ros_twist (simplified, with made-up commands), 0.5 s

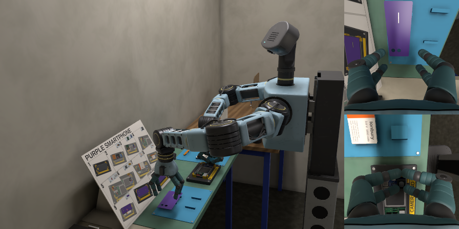R 363 -37 839, -1 -30 -95, -100 2 0, 0, tips 19 -7 108, 19 7 108, -19 11 110, -19 -12 110. L 427 343 873, 0 0 -100, -100 -4 0, 63, tips 19 40 131, 19 -40 131, -19 -40 131, -19 40 131. Base. Camera -43 1345 1512, 38 -88 -29, -92 -39 -4

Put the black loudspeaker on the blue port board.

right_twist: {linear: {x: -0.001, y: 0.000, z: -0.005}, angular: {x: 0.02, y: 0.00, z: 0.00}}
right_gripper: {position: 0.000}
right_thumb: {thumb_x: 0.000, thumb_y: 0.001, thumb_z: 0.002}
right_index: {index_x: 0.000, index_y: 0.002, index_z: 0.000}
right_middle: {middle_x: 0.000, middle_y: 0.000, middle_z: 0.001}
right_ring: {ring_x: 0.000, ring_y: 0.000, ring_z: -0.001}
left_twist: {linear: {x: 0.000, y: -0.001, z: 0.000}, angular: {x: 0.00, y: 0.00, z: 0.00}}
left_gripper: {position: 0.064}
left_thumb: {thumb_x: 0.000, thumb_y: 0.000, thumb_z: 0.000}
left_index: {index_x: 0.000, index_y: 0.000, index_z: 0.000}
left_middle: {middle_x: 0.000, middle_y: 0.000, middle_z: 0.000}
left_ring: {ring_x: 0.000, ring_y: 0.000, ring_z: 0.000}
cmd_vel: {linear: {x: 0.000, y: 0.000}, angular: {z: 0.000}}
